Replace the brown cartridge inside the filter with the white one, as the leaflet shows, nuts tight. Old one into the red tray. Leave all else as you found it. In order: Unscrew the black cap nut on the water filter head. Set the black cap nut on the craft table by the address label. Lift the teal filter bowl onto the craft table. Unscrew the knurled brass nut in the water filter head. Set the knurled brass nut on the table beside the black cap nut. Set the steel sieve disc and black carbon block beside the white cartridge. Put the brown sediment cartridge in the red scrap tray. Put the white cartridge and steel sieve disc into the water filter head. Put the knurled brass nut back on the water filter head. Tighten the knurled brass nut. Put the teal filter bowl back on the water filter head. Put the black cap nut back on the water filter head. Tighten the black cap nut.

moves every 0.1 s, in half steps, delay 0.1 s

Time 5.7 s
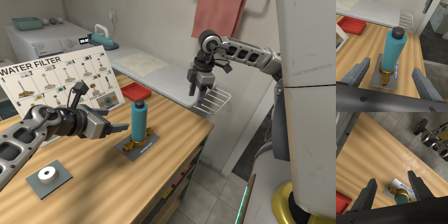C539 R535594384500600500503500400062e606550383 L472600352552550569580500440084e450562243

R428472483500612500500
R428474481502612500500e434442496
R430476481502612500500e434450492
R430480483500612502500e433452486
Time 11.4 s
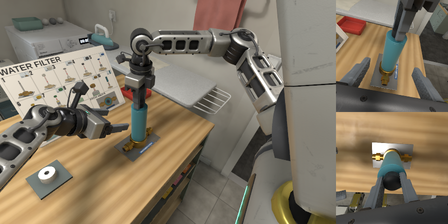C539 R488599372500600500521500598030e559542381 L472600352552550569580500440084e450562243

R500498500500496500500
hold
R500498500500508500510
R500498500500550500508
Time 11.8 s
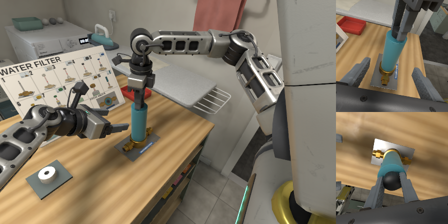C539 R488599372500600500517500599030e559542381 L472600352552550569580500440084e450562243

R500500500500594500500e499490496
R500500500500614500500
R500502500500618500500
R500500500500620500500e499486494
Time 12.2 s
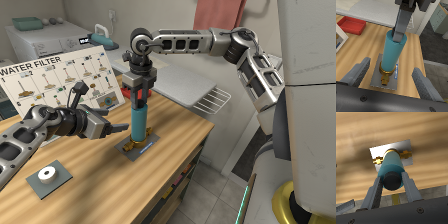C539 R488598372500600500575500566038e559538379 L472600352552550569580500440084e450562243

R500500500498620500500
R500500500498618500500
R500500500500618500500e499484492
R500500500500620500500
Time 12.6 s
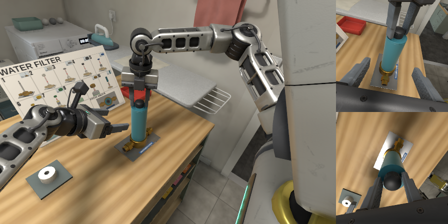C539 R488599372500600500599500483038e559535378 L472600352552550569580500440084e450562243

R500500500500620500500
R500500500500618500500e498482489
R500500498500618500500
R500500500500620500500e500486490
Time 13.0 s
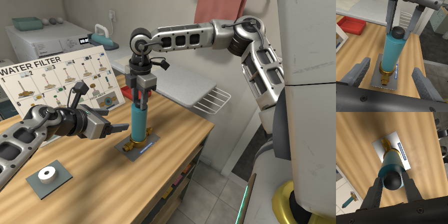C539 R488599372500600500558500419038e559532376 L472600352552550569580500440084e450562243

R500498500500620500500e499494496
R500500500500618500500e500500500
R500500500500618500500e500500500
R500500500500618500500e500500500
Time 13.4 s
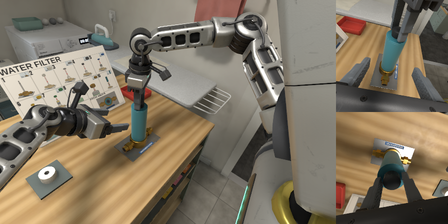C539 R488599372500600500463500407038e559530375 L472600352552550569580500440084e450562243

R500498500500618500500e500500500
R500500500500620500500e500500500
R500500500500620500500e500500500
R500500500500618500500e500500500
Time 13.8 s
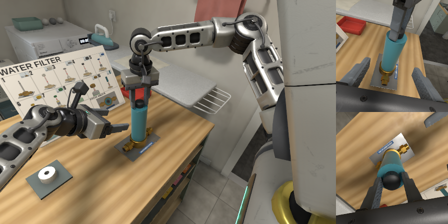C539 R488598372500600500404500471038e559530375 L472600352552550569580500440084e450562243

R500500500500618500500e500500500
R500500500498620500500e500500500
R500500500498604500461e500500500
R500500500500520500500
